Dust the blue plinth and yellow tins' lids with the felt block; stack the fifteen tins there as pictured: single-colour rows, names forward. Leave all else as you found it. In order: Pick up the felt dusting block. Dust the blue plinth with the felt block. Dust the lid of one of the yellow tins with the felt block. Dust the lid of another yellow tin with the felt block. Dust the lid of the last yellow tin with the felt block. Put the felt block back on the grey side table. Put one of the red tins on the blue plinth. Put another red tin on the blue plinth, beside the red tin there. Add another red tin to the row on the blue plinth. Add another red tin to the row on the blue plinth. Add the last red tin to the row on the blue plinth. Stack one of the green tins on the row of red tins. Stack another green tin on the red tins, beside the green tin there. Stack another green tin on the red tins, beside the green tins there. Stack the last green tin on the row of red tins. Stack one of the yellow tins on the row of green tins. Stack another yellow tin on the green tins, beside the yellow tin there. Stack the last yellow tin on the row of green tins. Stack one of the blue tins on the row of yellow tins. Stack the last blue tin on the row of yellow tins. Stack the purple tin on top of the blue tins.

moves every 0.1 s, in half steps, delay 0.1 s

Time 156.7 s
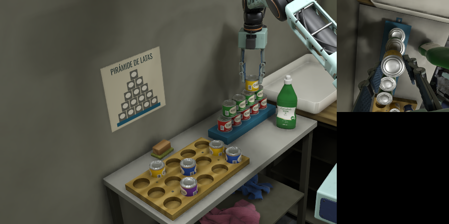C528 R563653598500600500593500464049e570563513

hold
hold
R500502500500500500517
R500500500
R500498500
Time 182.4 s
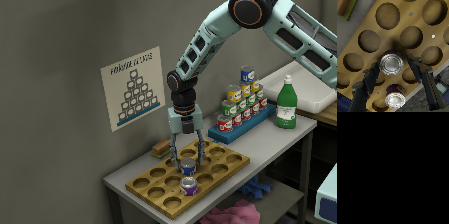C528 R498683512500600500599500514066e540552466

hold
hold
hold
R500482500
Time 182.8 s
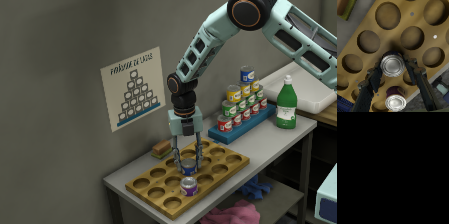C528 R498684512500600500599500514050e539552467

R500460500
R500434500
R504418504500502500500
R516414526500510500500
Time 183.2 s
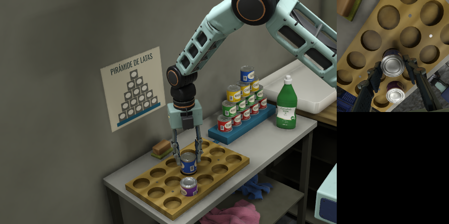C528 R498677512499600500599500514049e543548465

R533420549499520499500
R550430571499528499500e528480512
R561436585500534500500e526486519
R564440591500534500500e525490526
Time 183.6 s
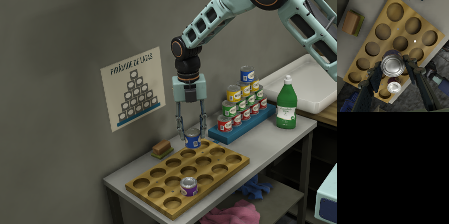C528 R505659522500600500600500501049e550541465

R567442594500536500500
R567444594500536500500
R564448591501536499500
R567450594501538499500
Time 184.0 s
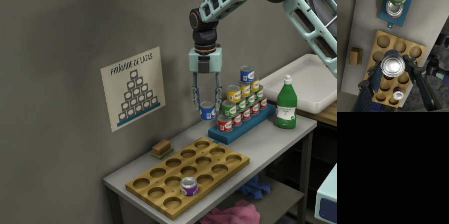C528 R519646542499600500597501474049e555540471

R568456595500538500500
R569464597500536500500
R569470600500538500500
R565484592500536500500
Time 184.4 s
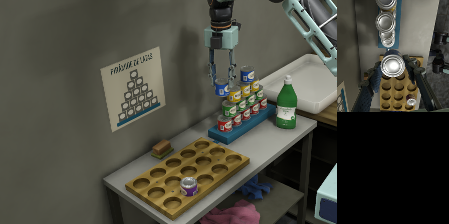C528 R533637562500600500585500448049e558543482

R559496582501532499500
R542506559503522500500
R527508540503514500500
R512504519
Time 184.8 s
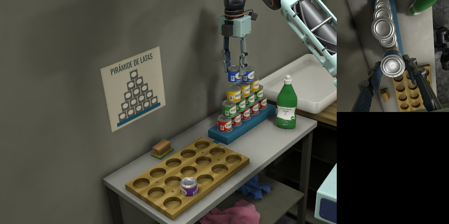C528 R546635580500600500571500429049e560550495

R501502504500502500500
R499500499
hold
R501502501
